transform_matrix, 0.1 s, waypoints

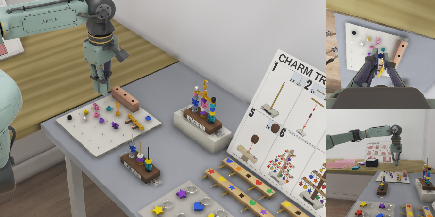R 740 135 97, 1 1 -100, 100 -3 1, 12. Base. Camera -168 -657 935, 67 43 -61, 56 -83 2
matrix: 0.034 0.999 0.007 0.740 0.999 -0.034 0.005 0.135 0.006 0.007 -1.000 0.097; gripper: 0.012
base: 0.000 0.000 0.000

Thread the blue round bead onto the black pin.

matrix: 0.078 0.997 -0.001 0.716 0.997 -0.078 -0.004 0.090 -0.004 0.000 -1.000 0.104; gripper: 0.009
